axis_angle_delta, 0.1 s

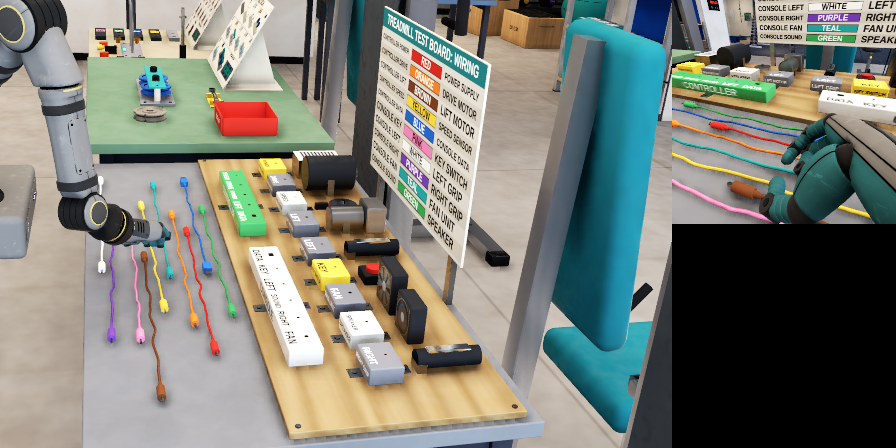R 380 -28 854, -1 70 -71, 100 1 0, 8, tips 14 25 90, 15 54 91, 5 36 62. Base. Camera 317 -1565 1542, 25 89 -38, 97 -24 7

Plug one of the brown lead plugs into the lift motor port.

position: -0.3 0.0 -0.5; rotation: 0.85 0.49 0.18 0.3; gripper: 1.1; thumb: 0.0 -0.1 0.1; index: 0.0 0.1 0.1; middle: 0.0 0.0 0.0
